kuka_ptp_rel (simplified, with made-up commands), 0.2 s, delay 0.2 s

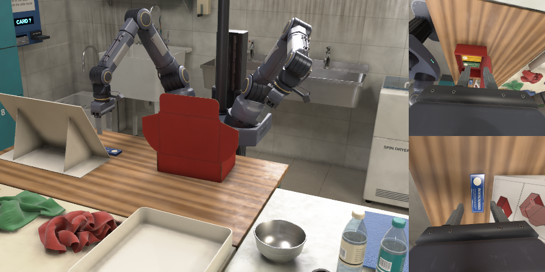R joints -5 29 -23 96 -11 52 78, 471 -320 105, 0 0 -100, 100 7 0, 62. L joints 33 23 17 73 2 86 -105, 476 342 254, 2 -49 -87, 100 5 0, 30. Torso joints 487. Base. Camera 1903 727 751, -86 -36 -36, -39 92 2

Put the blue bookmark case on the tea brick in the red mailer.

R: PTP_REL {A1 0.03, A2 0.14, A3 -0.06, A4 0.14, A5 0.04, A6 -0.34, A7 0.11}
L: PTP_REL {A1 0.02, A2 -0.05, A3 0.00, A4 0.05, A5 0.02, A6 0.00, A7 -0.02}
